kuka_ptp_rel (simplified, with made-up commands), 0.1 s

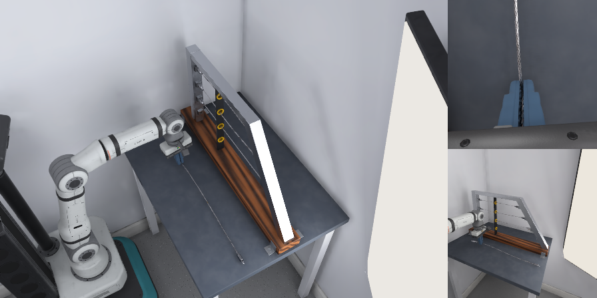R joints -6 5 90 0 83 90, 512 50 46, 5 0 -100, -99 -12 -5, 2. Torso joints 56. Base. Camera 194 -910 1322, 30 56 -77, 88 -48 -1

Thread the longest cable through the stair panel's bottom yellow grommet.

PTP_REL {A1 0.43, A2 -0.89, A3 0.35, A4 -0.04, A5 -3.45, A6 -0.05}
GRIP(0.2)
